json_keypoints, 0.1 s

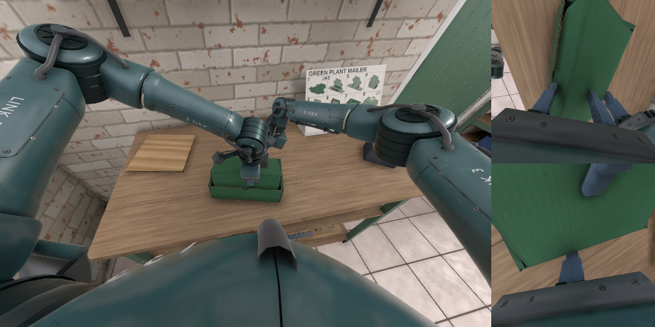R 563 18 78, -8 30 -95, -6 95 31, 0. L 439 38 120, 29 2 -96, 96 6 29, 58. Base. Head 8 48. Camera 107 11 533, 66 9 -74, 13 -99 0
{"right": {"points": [572.7, -18.8, 191.5, 563.2, 8.0, 74.5, 562.0, 27.0, 80.7]}, "left": {"points": [404.3, 35.6, 234.6, 476.4, 40.0, 131.1, 401.7, 35.5, 108.4]}, "base": [0.0, 0.0, 0.000], "head": [0.135, 0.835]}

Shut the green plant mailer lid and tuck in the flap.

{"right": {"points": [572.5, -19.1, 191.5, 562.5, 7.7, 74.5, 561.2, 26.7, 80.6]}, "left": {"points": [407.5, 36.0, 229.0, 474.2, 40.5, 122.5, 401.6, 36.2, 103.4]}, "base": [-0.2, 0.2, 0.000]}
